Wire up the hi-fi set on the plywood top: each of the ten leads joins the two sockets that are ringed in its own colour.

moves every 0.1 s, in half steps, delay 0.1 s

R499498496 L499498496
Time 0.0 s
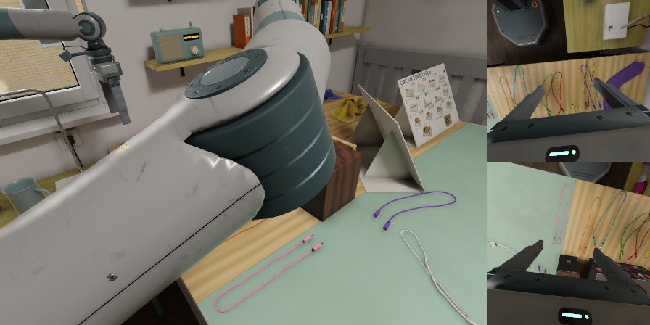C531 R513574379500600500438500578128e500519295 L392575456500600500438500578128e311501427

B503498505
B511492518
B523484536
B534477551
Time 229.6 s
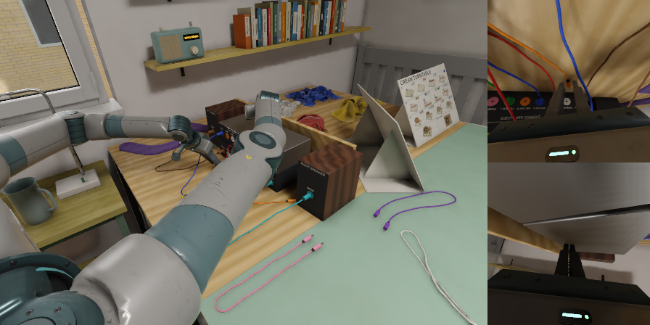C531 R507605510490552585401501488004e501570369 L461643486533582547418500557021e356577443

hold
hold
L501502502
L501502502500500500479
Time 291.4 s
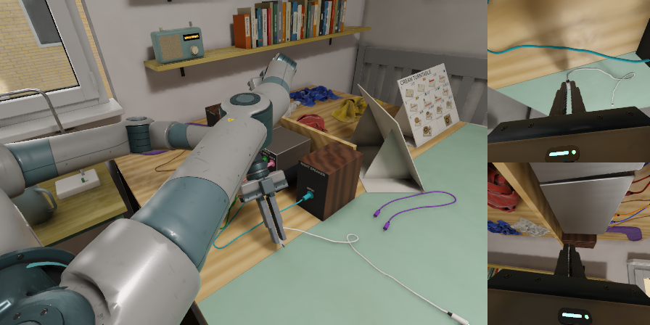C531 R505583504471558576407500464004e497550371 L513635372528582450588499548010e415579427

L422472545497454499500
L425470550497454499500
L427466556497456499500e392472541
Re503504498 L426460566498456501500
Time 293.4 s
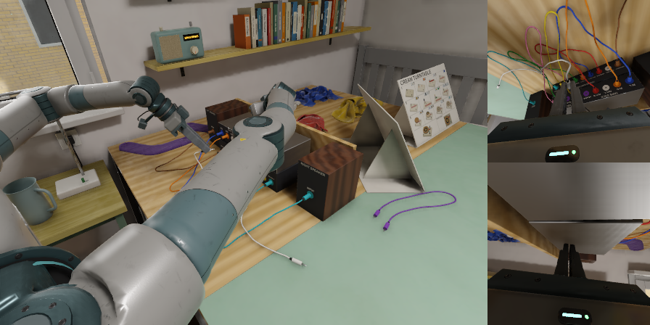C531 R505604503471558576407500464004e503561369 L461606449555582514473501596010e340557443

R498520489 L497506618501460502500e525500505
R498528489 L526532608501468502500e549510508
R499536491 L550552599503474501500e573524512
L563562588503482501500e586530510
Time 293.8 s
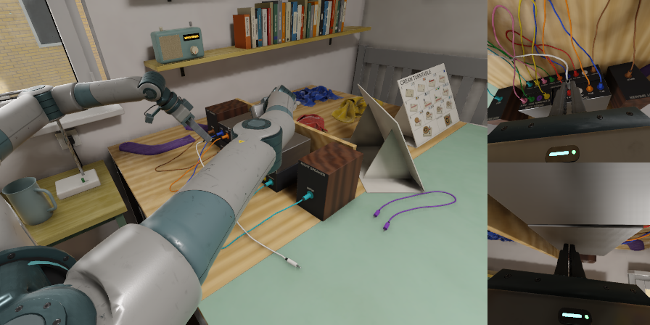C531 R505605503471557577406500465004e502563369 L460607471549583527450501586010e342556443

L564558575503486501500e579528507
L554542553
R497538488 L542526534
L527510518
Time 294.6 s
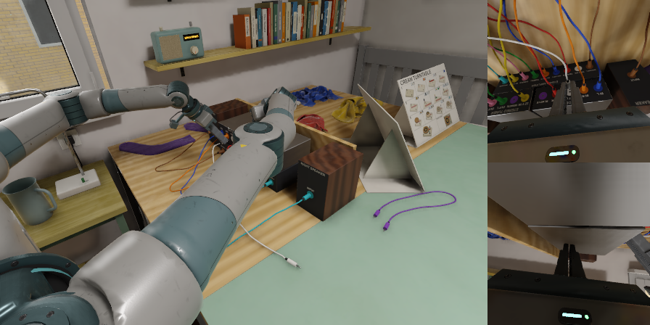C531 R505605503471555578406500465004e503564369 L473617485546583532443500582010e359561445

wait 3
L503500501
L506502501
L507502503
hold
hold
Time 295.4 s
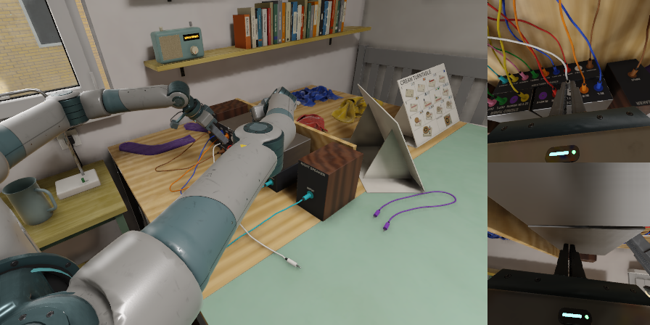C531 R505605503471555578406500465004e503564369 L473617485546583532443500582010e359561445

hold
L503502501
L509502503501498497500
L514502507501496497500
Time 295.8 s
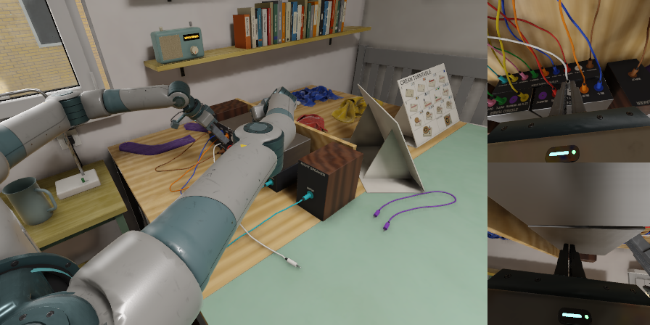C531 R505605503471555578406500465004e503564369 L473617485546583532443500582010e359561445

L518502509
L518502509502496499500
L517502511502498499500
L515502512
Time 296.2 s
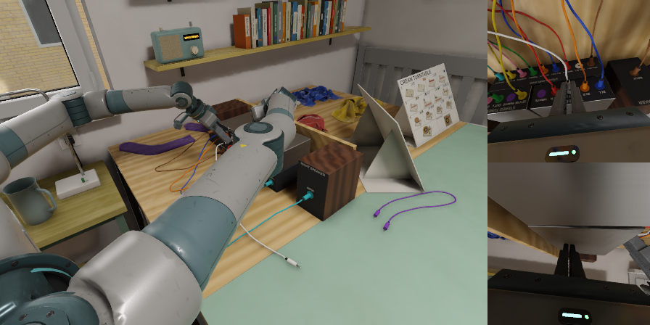C531 R505605503471555578406500465004e503564369 L476617486547582534441500581010e362562445

L513502508
L509500506
hold
hold
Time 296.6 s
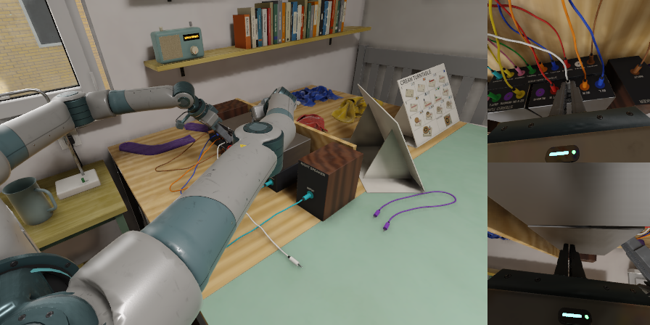C531 R505605503471555578406500465004e503564369 L477617487547582534441500581010e363562445

hold
L508502504
L510502508
hold
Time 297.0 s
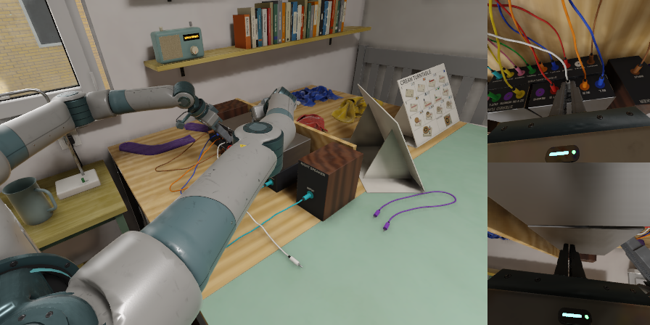C531 R505605503471555578406500465004e503564369 L477617488547582534441500581010e364562445

hold
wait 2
L504502502
L503502501
hold
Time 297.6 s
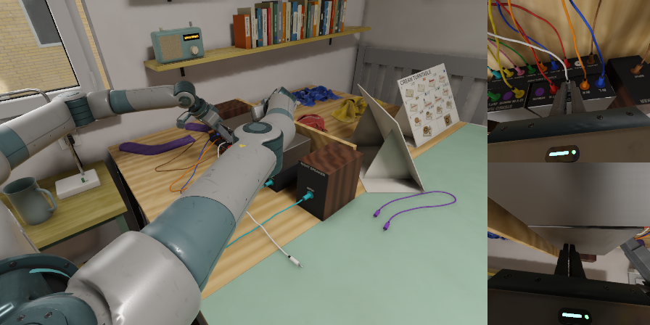C531 R505605503471555578406500465004e503564369 L478617488546582534441500581010e364562445

hold
hold
L503500501500500500510
L503500501500500500507
hold
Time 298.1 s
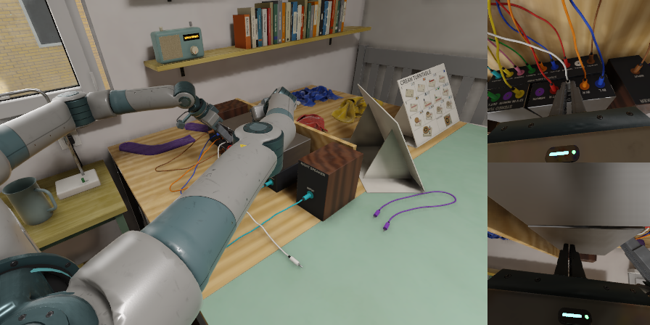C531 R505605503471555578406500465004e503564369 L478617488547582534441500581010e364562445

hold
L499502498
L490508492
L481514486
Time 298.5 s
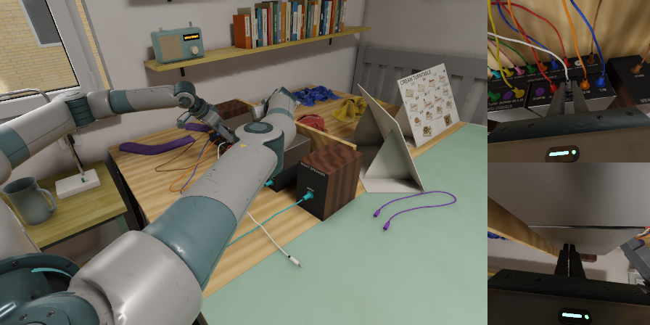C531 R505605503471555578406500465004e503564369 L478617488547582534441500581017e364562445

L472518480
L471516478
L480512484
hold
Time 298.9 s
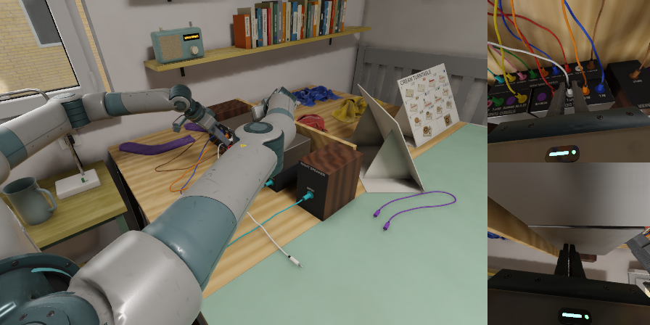C531 R505605503471555578406500465004e503564369 L474619485547582534441500581017e359564445

L499504498
L501502502500500500483
hold
hold
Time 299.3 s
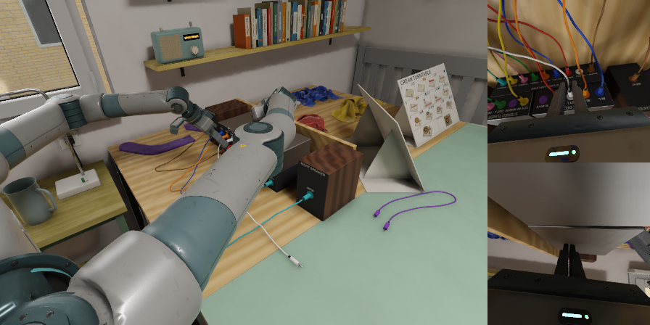C531 R505605503471555578406500465004e503564369 L472620484547582534441500581017e358564445

hold
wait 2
L508500504
L514500510
L522500514
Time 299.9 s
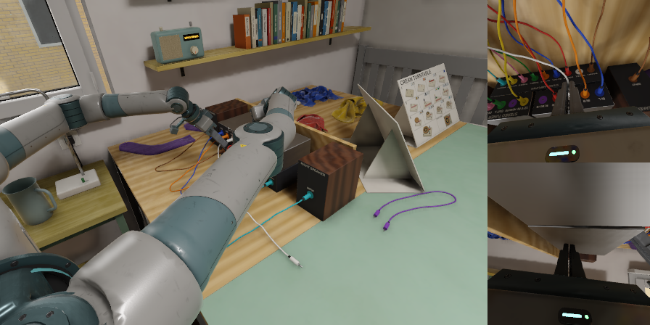C531 R505605503471555578406500465004e503564369 L472620484547582534441500581005e357564445

L526500517
L523502516
L520502516
L509502506
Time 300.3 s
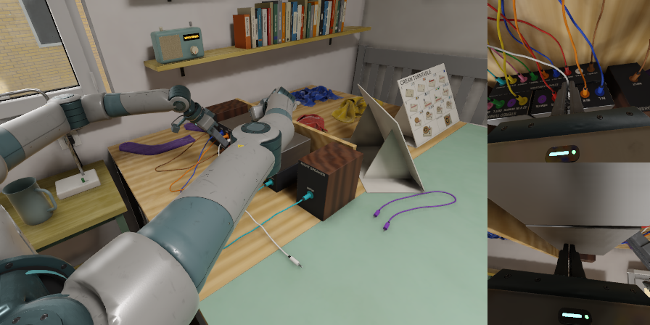C531 R504605503471555578407501465004e502565369 L473620485546583533441500581006e360564445

L499502498
L497502495e486494500
Le493494500
hold
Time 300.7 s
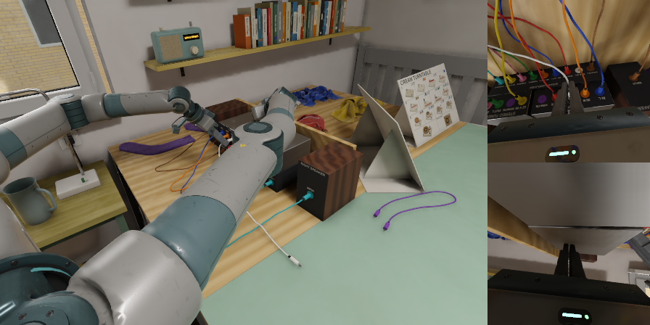C531 R506605503471555578406500465004e503564369 L473620485547581534441500581006e359564445

hold
L501500497
hold
hold
L500500500500500500500
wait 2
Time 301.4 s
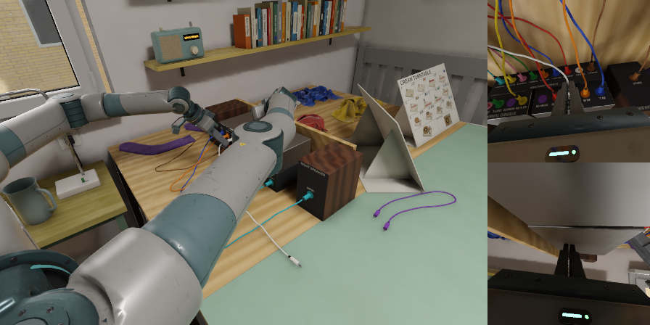C531 R506605504471555578406500465004e502564369 L473620485547581535441500581006e358563445

hold
L500502500498500501515
hold
hold
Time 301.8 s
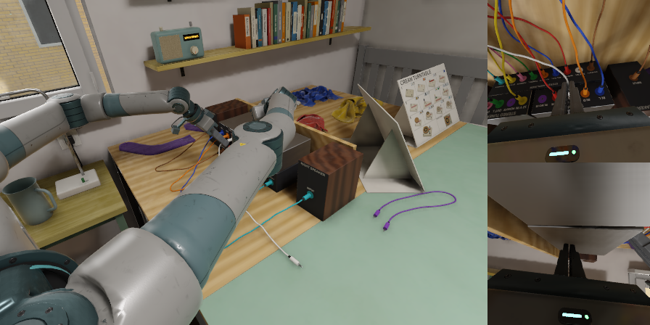C531 R505605503471555578406500465004e502564369 L473620485547581535441500581013e358563445

hold
R495536489
R495522489
R495504489492500498512
R497484481
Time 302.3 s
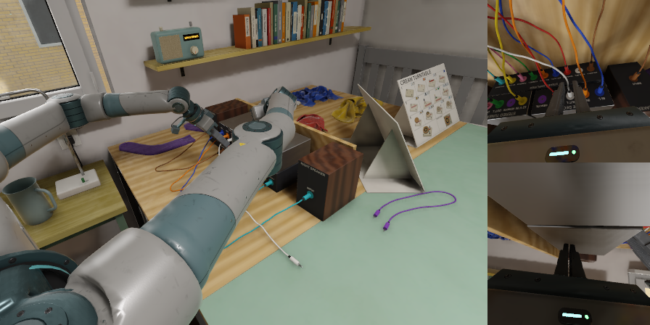C531 R505605503471556578406500465004e502564369 L473620485547581534441500581021e358563445

R501464468
R505444458
R507432442
R510432426e590438437
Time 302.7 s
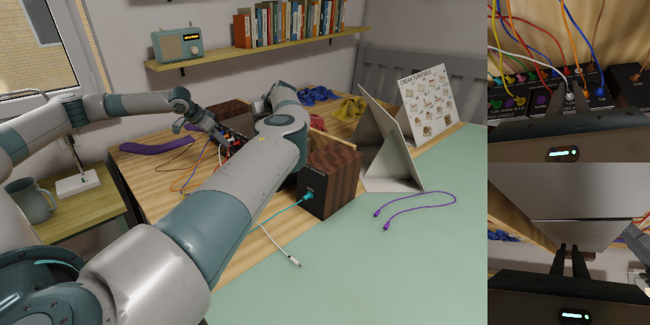C531 R506602501471558576406500465016e513559364 L474621486547582534441500581021e358563445

R519440410 L497496495
R538450395497506499500 L491486489
R557462387496516501500 L484468479500502500500
R576476384496526501500e578412400 L481452457500506500500
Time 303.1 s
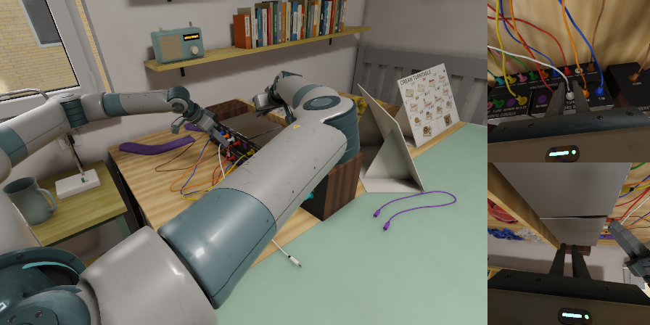C531 R509591488472558576406500466016e530547350 L473620485547581534441500581021e357563445

R586488384494532502500e558406403 L487446434500512500500
R594496389494534502500e539404414 L509460405501524502500
R597500389491536501500e528414419 L531480385501534502500
R598502391491536501500e530442420 L549494371498542501500
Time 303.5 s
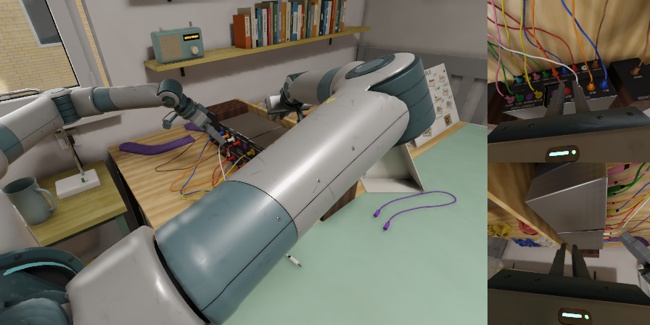C531 R525588467488561579401499485016e542529333 L471612473550581530448500585021e353559445

R598502391491536501500e543478413 L555500367498544501500
R598502391491538501500e549500412 L554500365498544501500
R597500389491538501500e551516411 L556500364500544500500
R597498389493538500500e548522413 L555500362500544500500
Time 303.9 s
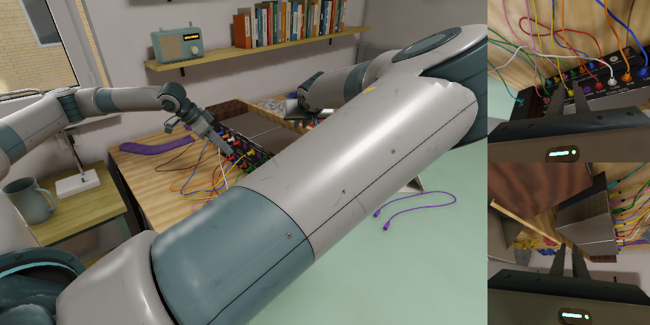C531 R539589451502564577400498504016e548521317 L479612454555582519468500595021e357559445

R597500389493538500500e538514417 L554500365500544500500
R595500391493538500500e530504420 L553500366500544500500
R595500391493536500500e522498425 L553500366499544498500
R595504391493538500500 L550500366499544498500
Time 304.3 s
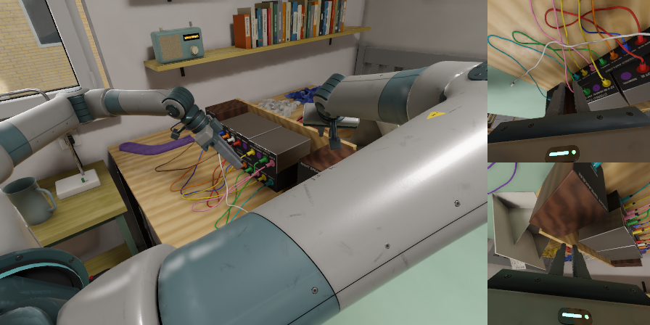C531 R556589432518567572403499526016e555523301 L489612431557582505493499600021e366559445

R596508392493538500500e524524428 L550500366499544498500
R600518397492540503500 L550500366500544500500
R603532402492542503500 L550500366500544500500
R604548411491544504500 L550500366498544501500e589506479
